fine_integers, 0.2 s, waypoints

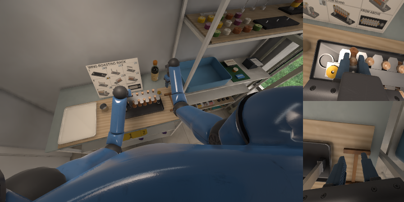R 601 -297 133, 0 0 -100, 27 -96 0, 36. L 545 69 189, 51 0 -86, 0 -100 0, 21. Base. Head -14 60. Camera 94 -16 824, 49 -12 -87, -24 -97 0
60130,-29746,13335,31094,4330,-68,3602,54522,6890,18921,30276,-60,8248,2088,0,0,0,-2442,10471

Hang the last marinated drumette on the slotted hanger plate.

60220,-29778,13276,31096,4331,-75,3602,54486,6881,18859,30287,-61,8228,2788,1,3,0,-2444,10469
